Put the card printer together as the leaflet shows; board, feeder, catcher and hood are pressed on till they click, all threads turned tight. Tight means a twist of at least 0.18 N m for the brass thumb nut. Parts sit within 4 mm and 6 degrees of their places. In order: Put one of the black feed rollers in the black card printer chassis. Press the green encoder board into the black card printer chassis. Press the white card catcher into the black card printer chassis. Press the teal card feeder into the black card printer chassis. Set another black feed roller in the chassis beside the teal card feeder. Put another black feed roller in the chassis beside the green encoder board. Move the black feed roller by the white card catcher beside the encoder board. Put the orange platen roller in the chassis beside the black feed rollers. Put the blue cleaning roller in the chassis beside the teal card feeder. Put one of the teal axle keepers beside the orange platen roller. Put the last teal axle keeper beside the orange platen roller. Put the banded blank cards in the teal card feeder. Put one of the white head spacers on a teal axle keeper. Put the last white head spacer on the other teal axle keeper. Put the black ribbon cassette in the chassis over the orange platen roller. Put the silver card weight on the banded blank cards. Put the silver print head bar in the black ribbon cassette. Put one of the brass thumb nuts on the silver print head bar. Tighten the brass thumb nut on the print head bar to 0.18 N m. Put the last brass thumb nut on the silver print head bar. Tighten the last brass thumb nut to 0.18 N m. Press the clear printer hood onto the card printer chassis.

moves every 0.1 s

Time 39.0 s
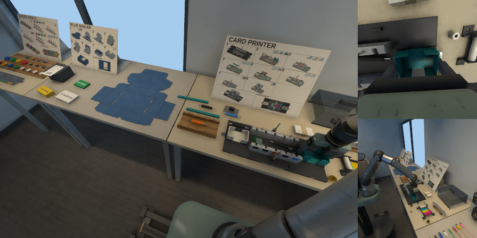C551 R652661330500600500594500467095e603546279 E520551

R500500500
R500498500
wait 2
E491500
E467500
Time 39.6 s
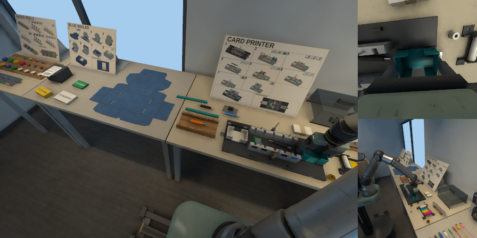C551 R650661333500600500595500469095e602546281 E519551

E435500
E409499
E400499
E412500
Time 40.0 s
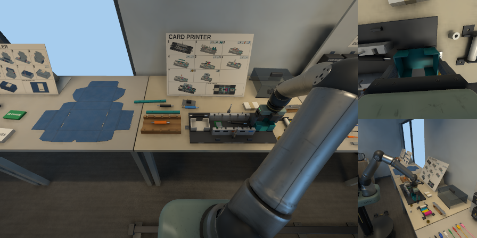C551 R610661375500600500600500501095e581546310 E500550

E442500
hold
hold
hold
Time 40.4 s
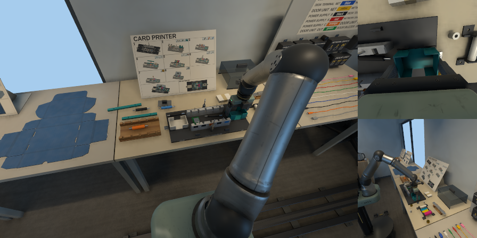C551 R579661393500600500598500521095e564546324 E489550

hold
hold
hold
R500500500500500500500
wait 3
R500500500500500500510
R500500500500500500509
hold
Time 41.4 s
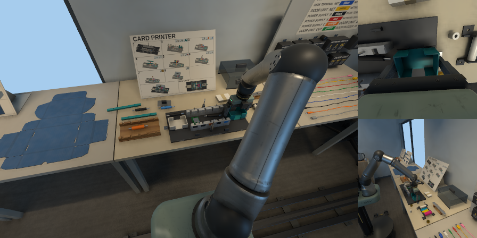C551 R579661393500600500598500521104e564546324 E489550

hold
hold
R500493500
R500483499
R497472499500496500500
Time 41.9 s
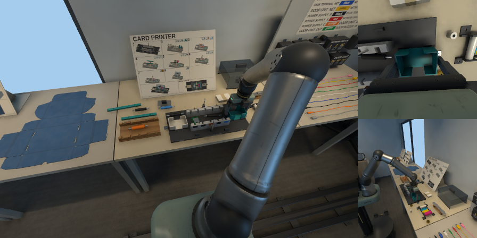C551 R579658393500600500598500521104e563544323 E489550

R493465500500491500500
R490472500500481500500
R487485499499469500460
R484494499499462500460
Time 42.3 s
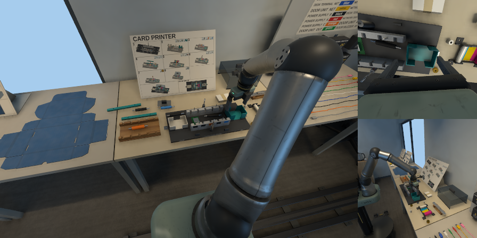C551 R575646393500600500587500549102e561540317 E489550

R481496499500461501460
R482497499500461501460
R482498499500461500460
R483500499500461500460
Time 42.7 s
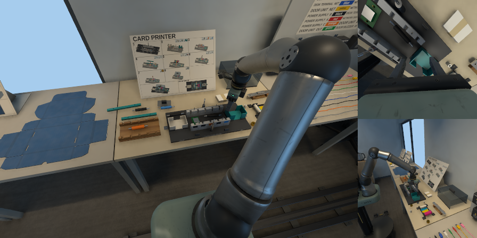C551 R567645392500600500544500590064e563539315 E489550

R485502499500461500460
R486509499500468500481
R486516499500477500500
R490520500500487500500
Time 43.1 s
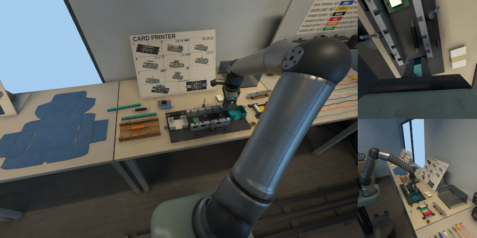C551 R560648392500600500496500600018e564540317 E489550

R496520500500495500500
R499514499
R500506500
R500501500
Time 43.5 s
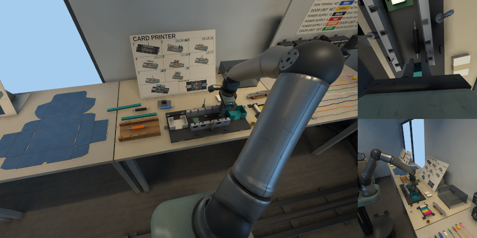C551 R559655392500600500492500600018e565543319 E489550

hold
R500499500500500500496
R500503501
R500507501500500500494
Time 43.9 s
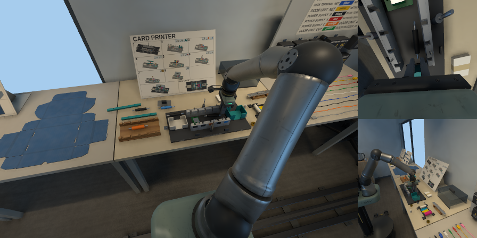C551 R559655392500600500492500600014e565543320 E489550

R500513501e506507505
R500518501500499500500
R501517501
R500512500
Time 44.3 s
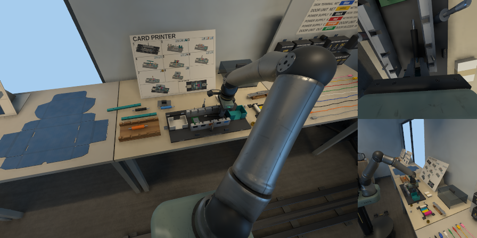C551 R559662392500600499491501600012e567546323 E489550

R500507500
hold
hold
R500499500500500500488
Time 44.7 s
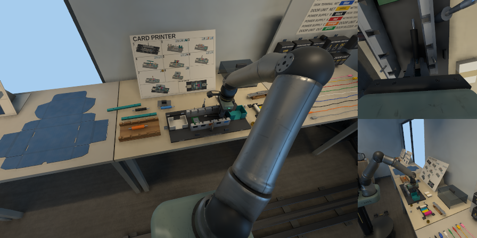C551 R559664392500600500491500600012e567547323 E489550

R500500500
hold
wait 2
R499500497
R499499494
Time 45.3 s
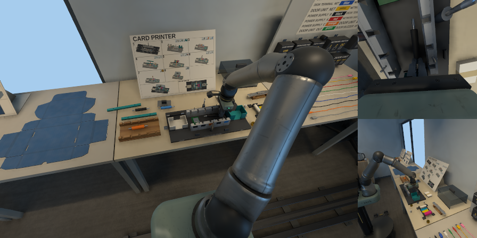C551 R559664392500600500491500600005e567547323 E489550

R499499492
R498500492
R499500495
R500500498500500500510
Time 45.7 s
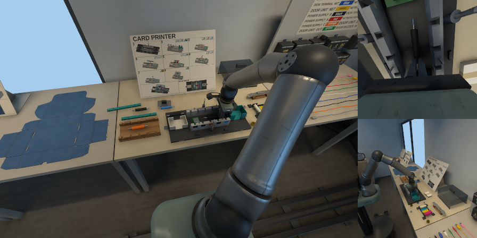C551 R558663389500600500491500600005e567545322 E489550

R500500500500500500508
hold
hold
hold
hold
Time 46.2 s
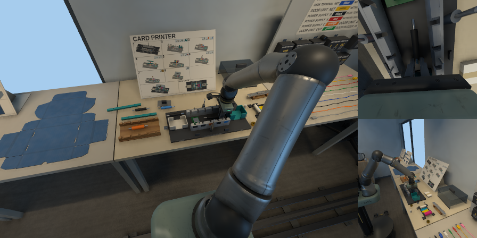C551 R558663389500600500491500600013e567545322 E489550

R500492500
R498483500
R486475499
R474475498
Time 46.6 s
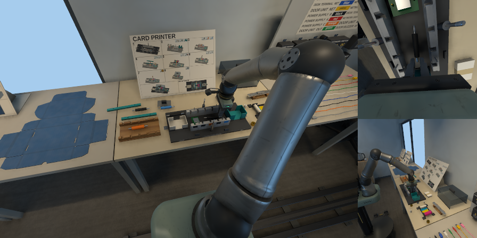C551 R556657389500600500491500600013e565542318 E489550

R476488498
R486503499
R495506500
hold
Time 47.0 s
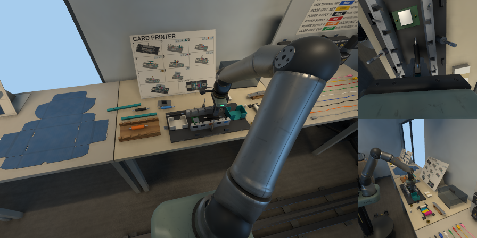C551 R549655388500600500491500600013e561540318 E489550

R500500499501500500500
R500500499501500500516
R500500500
R500500501
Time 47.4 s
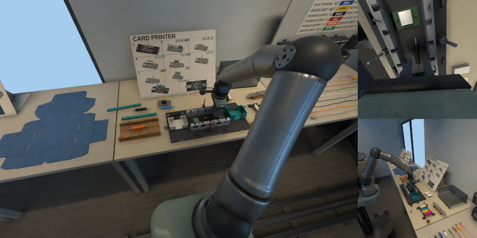C551 R549655388500600500491500600029e561540318 E489550

hold
hold
hold
R500504500
R500509500
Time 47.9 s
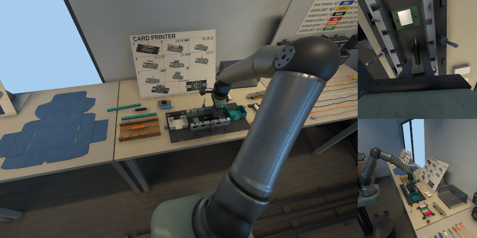C551 R549656388500600500491500600029e561540318 E489550

R500515500499499501500
R500517500
R500515500500500500500
R499511500
